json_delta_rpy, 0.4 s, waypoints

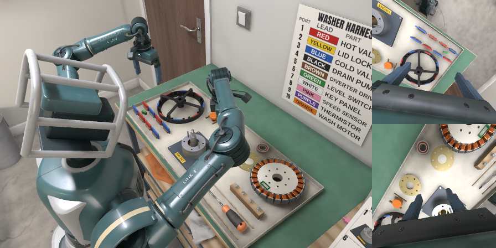R 529 46 150, 9 -6 -99, -64 -77 -1, 59. L 408 412 234, -1 -1 -100, -33 94 0, 110. Base. Camera 19 -561 878, 36 65 -67, 83 -55 -7

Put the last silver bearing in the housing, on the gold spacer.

{"right": {"position": {"x": 114.7, "y": -77.3, "z": -15.3}, "rotation": {"roll": -5.9, "pitch": -7.0, "yaw": 18.7}}, "left": {"position": {"x": -0.1, "y": 0.1, "z": 0.0}}, "base": {"forward": -0.2, "left": 0.2, "turn_left": 0.0}}
